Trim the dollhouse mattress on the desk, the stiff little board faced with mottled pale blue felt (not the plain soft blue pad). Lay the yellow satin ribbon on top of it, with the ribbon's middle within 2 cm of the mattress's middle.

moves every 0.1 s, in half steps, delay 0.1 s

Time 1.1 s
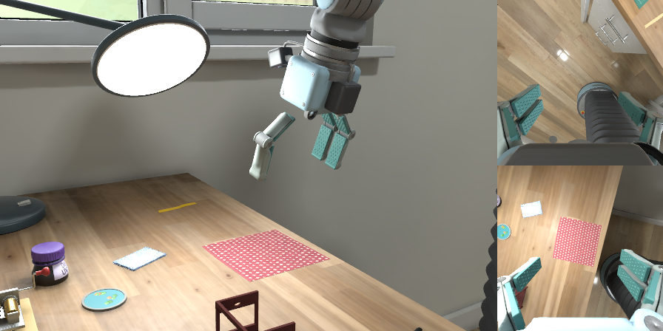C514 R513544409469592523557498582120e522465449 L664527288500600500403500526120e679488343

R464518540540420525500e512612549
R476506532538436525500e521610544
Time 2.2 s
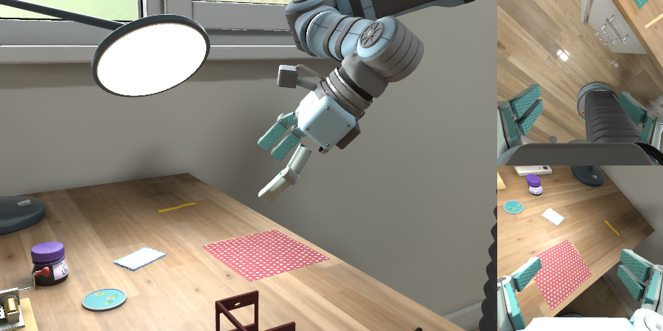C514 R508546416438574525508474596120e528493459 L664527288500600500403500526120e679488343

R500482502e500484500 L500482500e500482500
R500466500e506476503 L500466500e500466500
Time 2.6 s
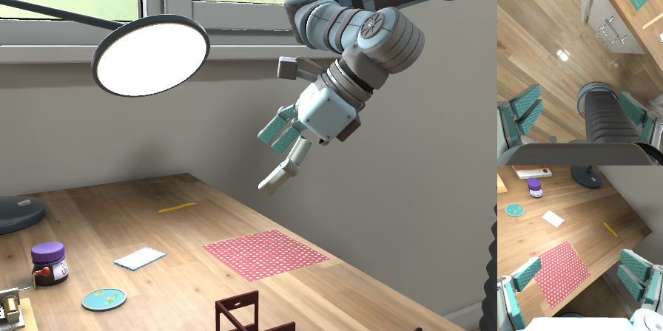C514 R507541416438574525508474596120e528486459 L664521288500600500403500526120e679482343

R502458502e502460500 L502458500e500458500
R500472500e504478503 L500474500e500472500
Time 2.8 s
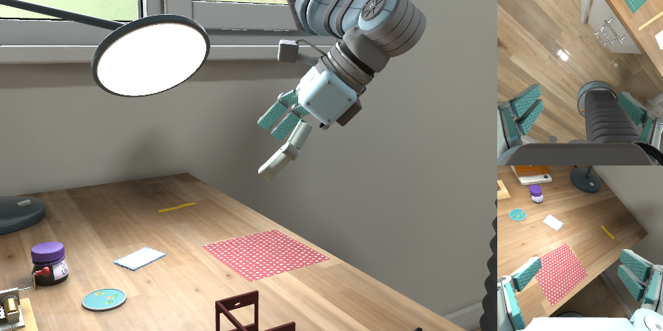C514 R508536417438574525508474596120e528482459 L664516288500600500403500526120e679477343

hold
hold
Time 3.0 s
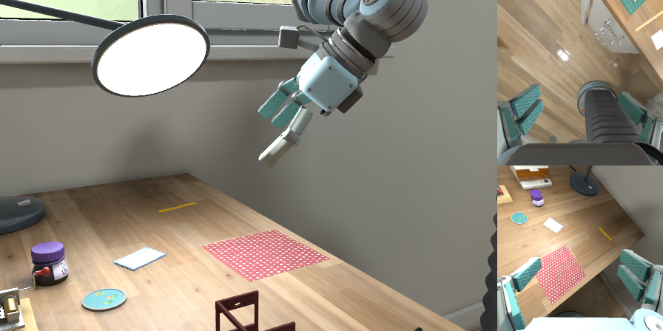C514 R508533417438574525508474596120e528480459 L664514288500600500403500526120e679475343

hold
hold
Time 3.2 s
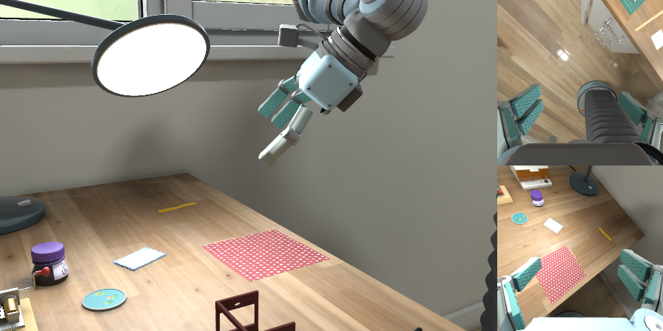C514 R508534417438574525508474596120e528481459 L664514288500600500403500526120e679476343

hold
R494514521514488500460
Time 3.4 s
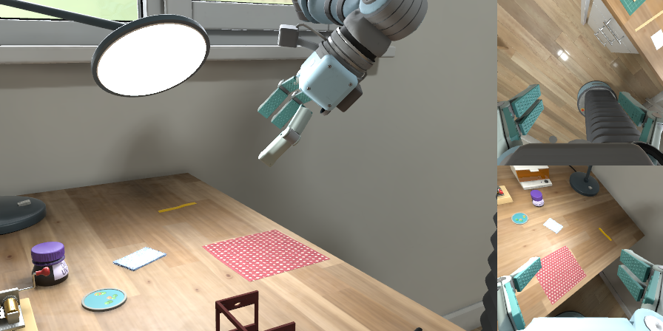C514 R507534416438574525508474596120e528481459 L664514288500600500403500526120e679476343

R487530540528474501460
R483538552536466502460
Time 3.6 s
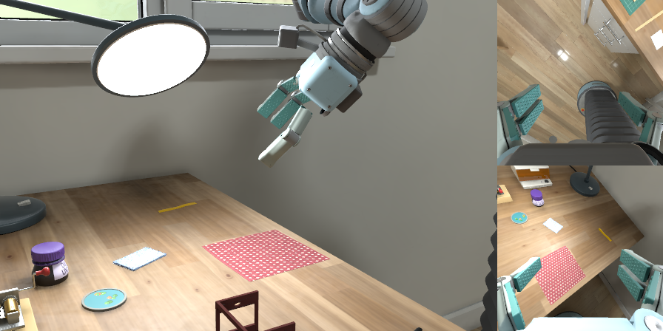C514 R507536419436572526502467594117e529480461 L664514288500600500403500526120e679476343

R482538556540464501460
R482536558542464501460
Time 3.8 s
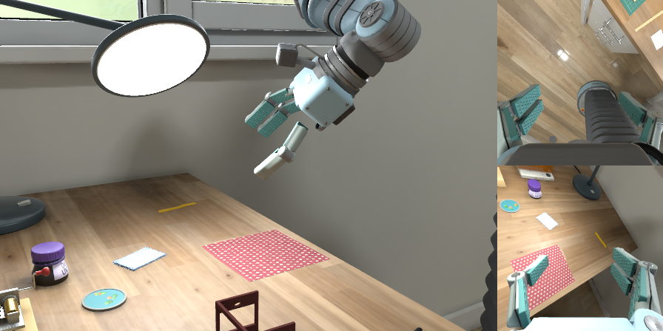C514 R505539423433569527493458591094e529480463 L664514288500600500403500526120e679476343

R480534555540462501472
R482532556541462499500
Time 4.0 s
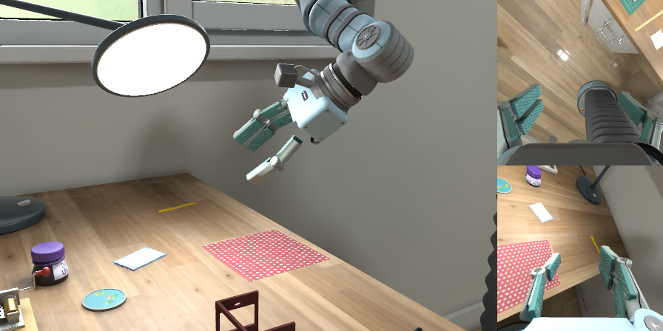C514 R502544431428563528480442579049e532481468 L664514288500600500403500526120e679476343

R482530554541462497500
R483528552539462497500
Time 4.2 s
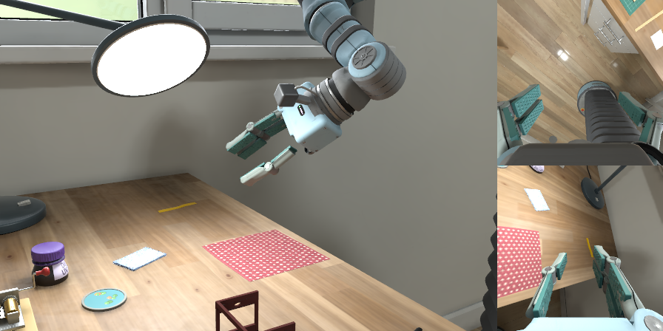C514 R500547437424559527469431565045e533480471 L664514288500600500403500526120e679476343

R482528554539462497500
R482528554539460497500
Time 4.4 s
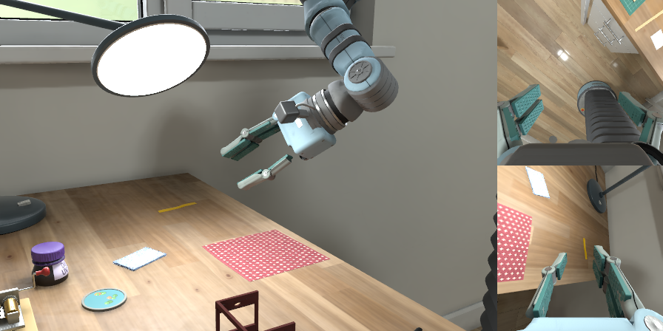C514 R499550441422557525462425554046e533479473 L664514288500600500403500526120e679476343

R485526552537462496500
R487522549533466496500
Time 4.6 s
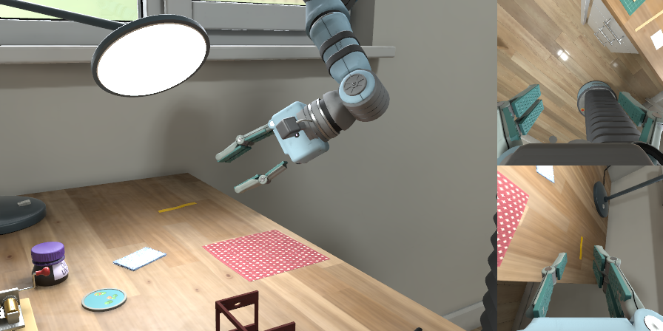C514 R496553448418554520453418532046e536478477 L664514288500600500403500526120e679476343

R491518541529472495500
R496510524519482497500
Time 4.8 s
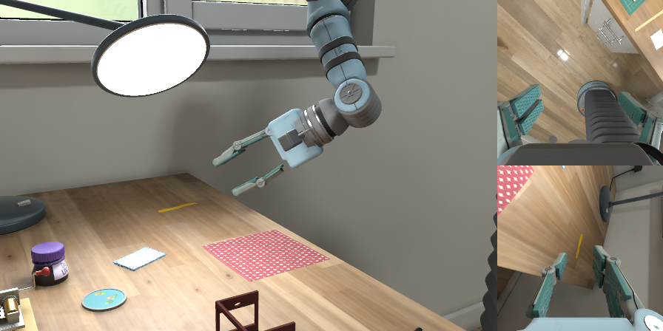C514 R495556453417553516449415516046e537477480 L664514288500600500403500526120e679476343

hold
hold
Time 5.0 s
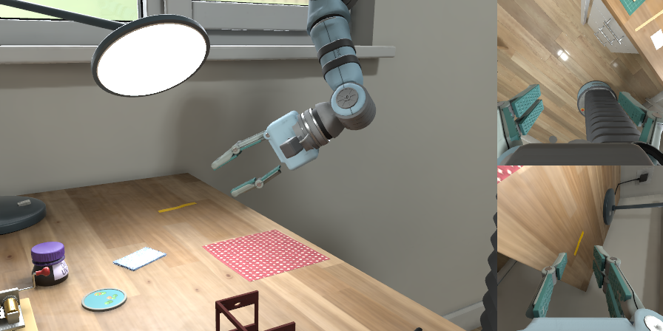C514 R494557455416553515448415508046e537477480 L664514288500600500403500526120e679476343

R500500500
R496500501500502500485
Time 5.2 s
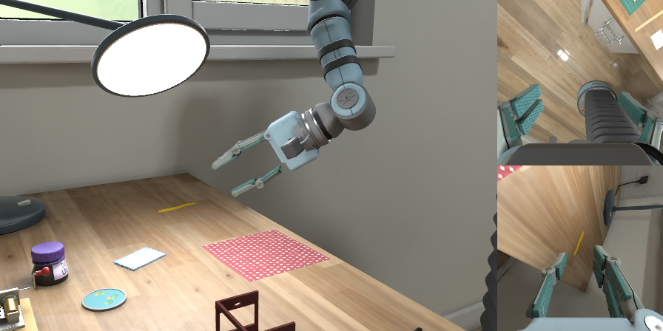C514 R494557455416553515448415508046e537477480 L664514288500600500403500526120e679476343

R476506508
R455514514500500498500
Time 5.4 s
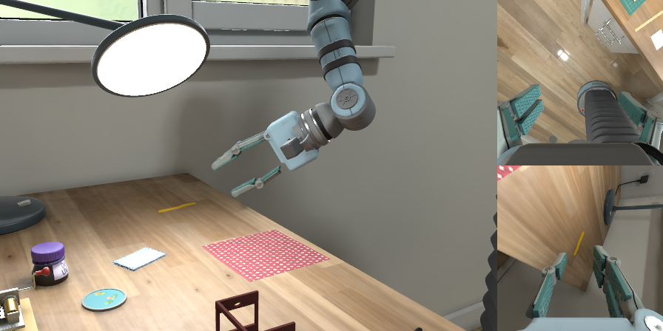C514 R493557455417553515448415509039e537477480 L664514288500600500403500526120e679476343

R433520521501500496500
R422522527499500494500
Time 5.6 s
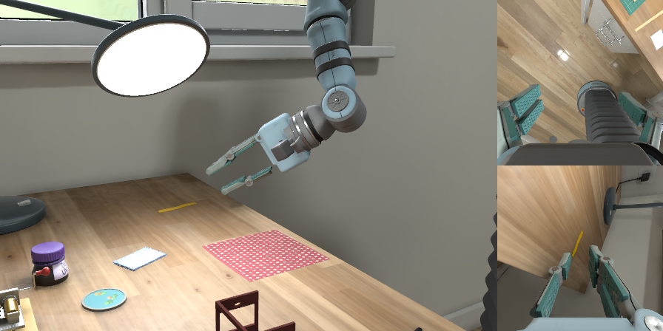C514 R488559457417554515447416508031e536476478 L664514288500600500403500526120e679476343

R426520526497500491500
R437522522497502491500
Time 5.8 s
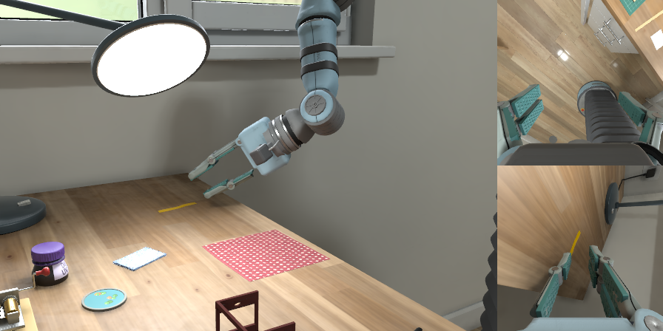C514 R479561460418555515445417509030e535476477 L664514288500600500403500526120e679476343

R459524513496502489500
R481524507496500489500
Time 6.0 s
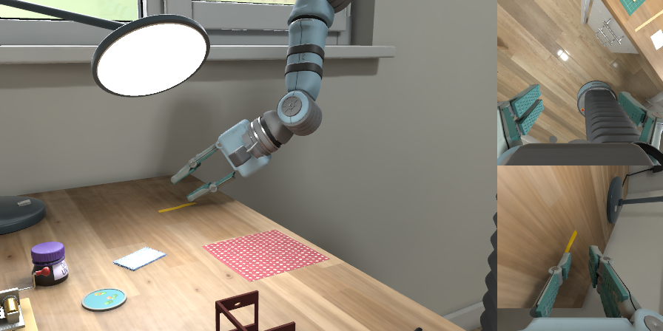C514 R473564462420558516443419510031e535478477 L664514288500600500403500526120e679476343

R493516503
hold
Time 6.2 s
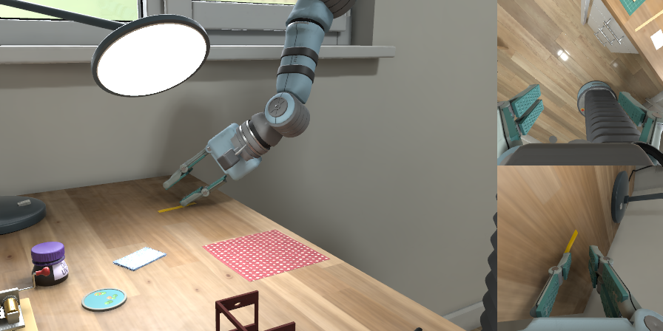C514 R471566462422561515440421511030e535478477 L664514288500600500403500526120e679476343

hold
R498502500
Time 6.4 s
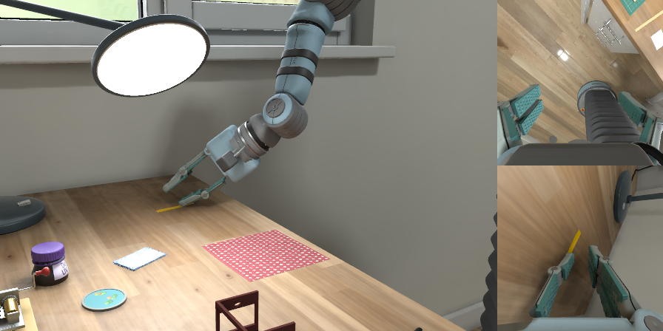C514 R471567462422561514440421511029e536479477 L664514288500600500403500526120e679476343

R502502500
R513500504500502500500
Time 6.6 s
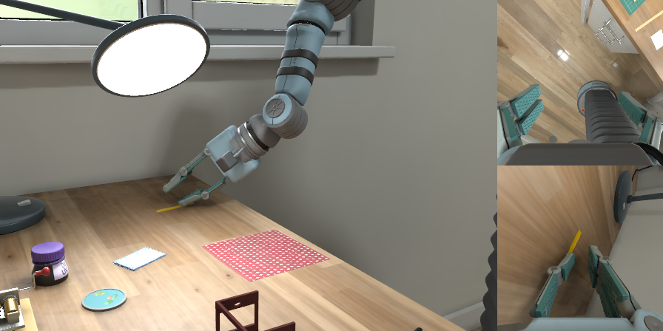C514 R471567462422562514439421511029e536479477 L664514288500600500403500526120e679476343

R527500509500504500500
R540500513500506500500
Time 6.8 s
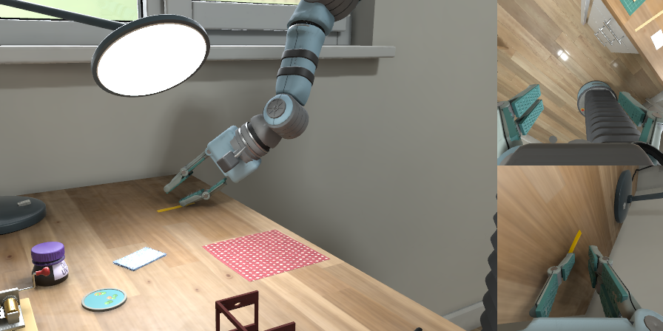C514 R473567463423561515440421512029e536479478 L664514288500600500403500526120e679476343

R548500517500506500500
R550500517500506500500
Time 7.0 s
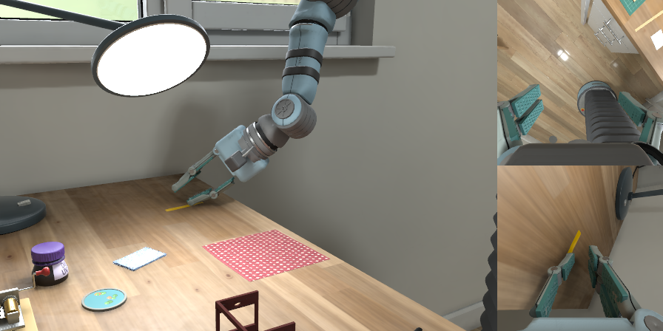C514 R476567464423561516440421512029e536478478 L664514288500600500403500526120e679476343

R550502517500506500500
R550502517500508500500
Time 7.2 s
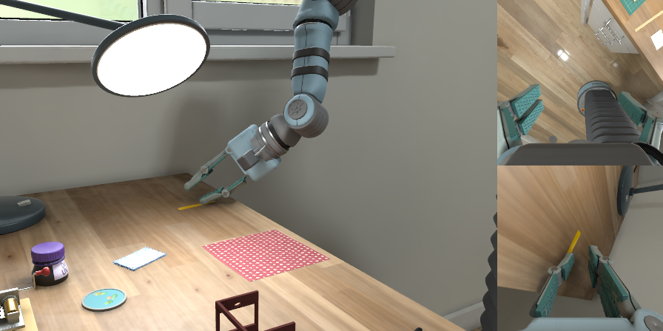C514 R482566466423561518440421514029e537477480 L664514288500600500403500526120e679476343

R548502517502508502500
R542502513502506502500
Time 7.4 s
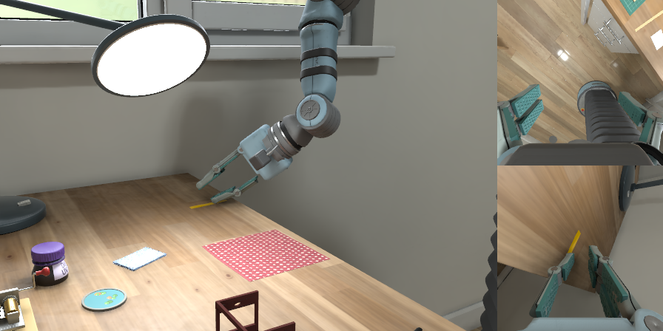C514 R488567468423561520441421516029e539478483 L664514288500600500403500526120e679476343

R532500512502504502500
R517494507
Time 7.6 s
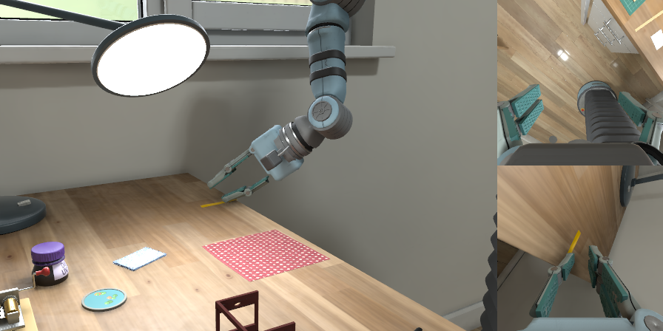C514 R492567469423560522442420516029e541479484 L664514288500600500403500526120e679476343

R506486503500504502504
R502478502499514504500
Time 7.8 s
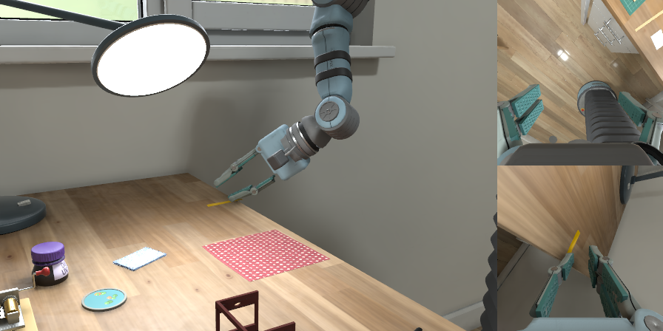C514 R494566470423559522443419516030e540478484 L664514288500600500403500526120e679476343

R499476504499526508500
R501482506498536512500
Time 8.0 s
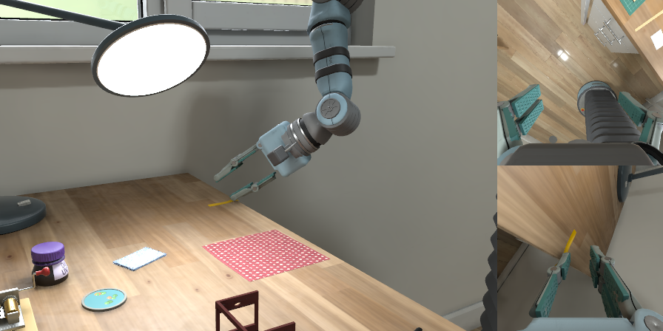C514 R494563470423558527446419520035e538477482 L664514288500600500403500526120e679476343

R507490505500540510500
R517498505501542506500
